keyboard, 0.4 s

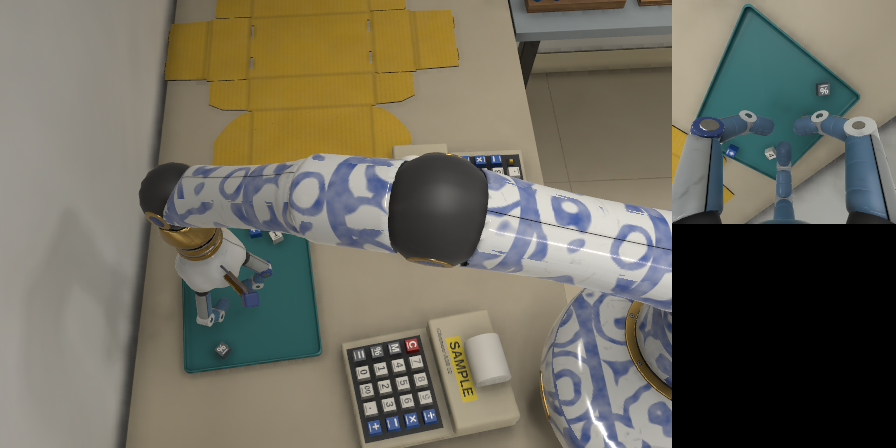R -188 905 381, 8 100 -5, -97 7 -21, 25, tips 0 -21 132, 18 10 133, -18 10 133. Base. Camera 974, -4 88 48, 100 4 0

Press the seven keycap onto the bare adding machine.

> a32 f31 s12 k1 q8 x1
